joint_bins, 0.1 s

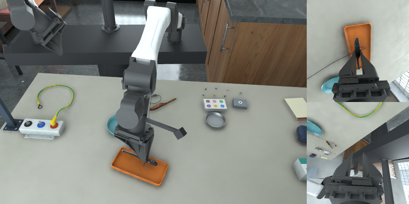R joints 23 5 103 73 56 -97, 309 -132 184, -23 51 -83, -88 -48 -5, 30. L joints 16 65 44 50 87 -98, 647 167 35, 31 -15 -94, 85 -39 35, 13. Camera 1018 180 649, -70 2 -72, 2 100 0

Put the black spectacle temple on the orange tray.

128 128 128 128 128 128 103 127 131 127 126 128 127 10
